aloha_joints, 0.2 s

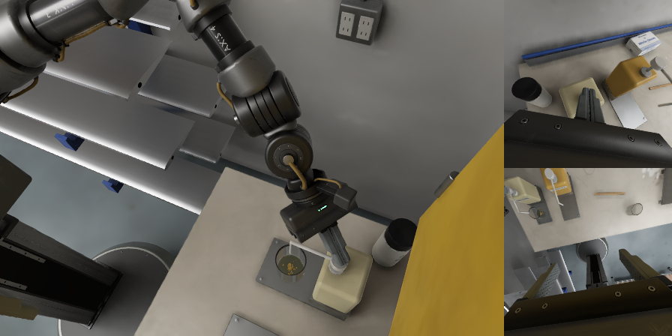R joints 148 -1 -113 81 -80 61 165, 451 -36 544, 0 0 -100, 0 -100 0, 110. L joints -65 145 31 91 -3 1 116, 705 267 245, 60 -41 -69, -57 -82 -2, 0. Torso joints 826. Camera 684 80 868, -27 40 -88, 91 40 -9
[-1.127, 2.526, 0.540, 1.589, -0.047, 0.016, 2.022, 0.00, 2.581, -0.021, -1.979, 1.405, -1.396, 1.060, 2.872, 1.00, 0.826]

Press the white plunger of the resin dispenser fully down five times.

[-1.110, 2.539, 0.536, 1.587, -0.088, 0.058, 2.045, 0.05, 2.583, -0.031, -1.991, 1.390, -1.397, 1.070, 2.858, 1.00, 0.825]
